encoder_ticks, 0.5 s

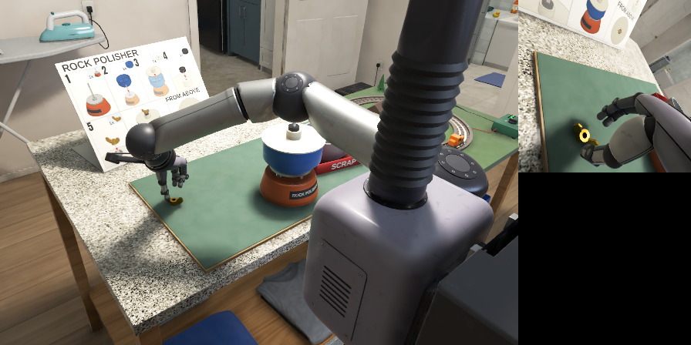R joints 106 -4 57 65 -93 -86 121, 574 35 935, -1 -1 -100, 58 -82 0, 39, tips 13 13 105, 20 65 105, 5 65 105, -8 34 55. Torso joints 774. Base. Camera -136 346 1471, 66 -53 -54, -61 -79 3
3249,2003,2702,2787,985,1071,3422,39,13,13,105,20,65,105,5,65,105,-8,34,55,774,0,0,2048

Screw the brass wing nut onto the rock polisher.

3232,2003,2684,2797,965,1108,3418,28,13,19,105,20,60,105,5,60,105,-8,34,55,774,0,0,2048
